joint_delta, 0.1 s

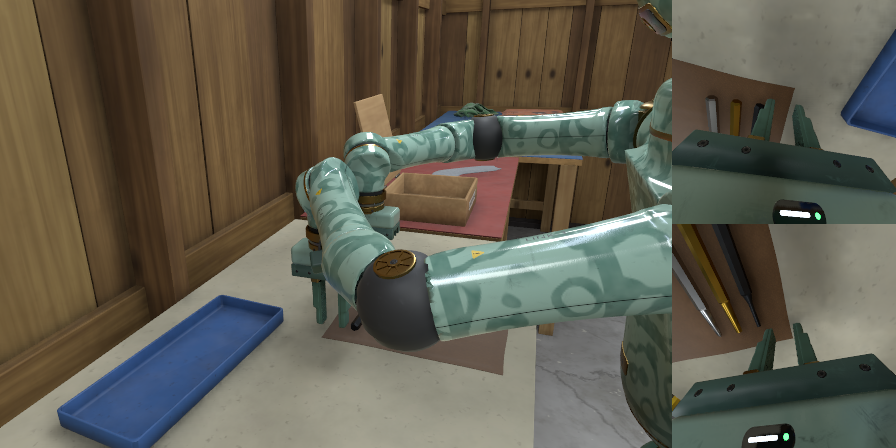R joints 97 19 -87 80 -132 109 -65, 580 -82 34, 0 0 -100, 100 0 0, 26. L joints 87 18 -73 80 114 -121 10, 579 85 25, -1 -1 -100, 100 2 -1, 26. Torso joints 208. Base. Camera 303 711 423, 37 -87 -34, -92 -38 -2

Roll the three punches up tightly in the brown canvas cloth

R485498497494495482505500 L482499501496473516485500
